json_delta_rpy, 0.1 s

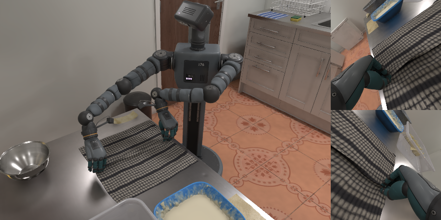R 605 -369 16, 11 -8 -99, 73 68 2, 0, tips 15 38 125, 21 52 126, 3 49 126, -13 47 122, -28 49 109. L 373 -123 16, 6 -4 -100, -73 -68 -2, 0, tips 14 -40 125, 22 -47 125, 3 -51 125, -12 -47 122, -27 -49 109. Camera 1356 23 832, -83 -12 -55, -14 99 -1

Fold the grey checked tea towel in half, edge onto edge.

{"right": {"grip": 0.01}}
